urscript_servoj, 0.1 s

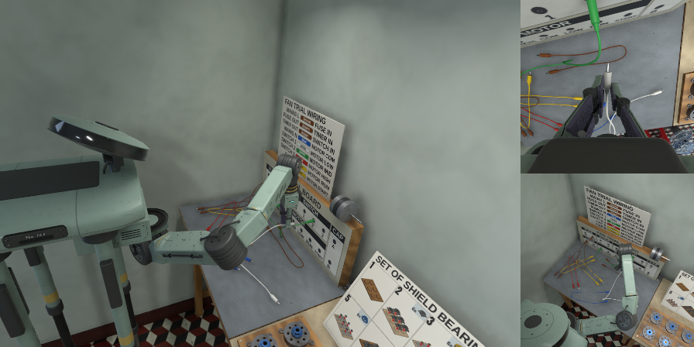R joints 63 114 -69 91 -68 105 -132, 712 -101 186, 8 -1 -100, -21 -98 0, 11. Torso joints 528. Base. Camera 185 -874 867, 40 79 -46, 90 -42 7
servoj([1.0964, 1.9825, -1.2076, 1.5914, -1.1907, 1.8367, -2.3011])
rq_move(233)
set_torso([0.528])
set_base([0.000, 0.000, 0.0000])

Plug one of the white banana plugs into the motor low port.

servoj([0.9449, 2.0080, -1.2297, 1.4641, -1.2188, 1.8442, -2.4088])
rq_move(255)
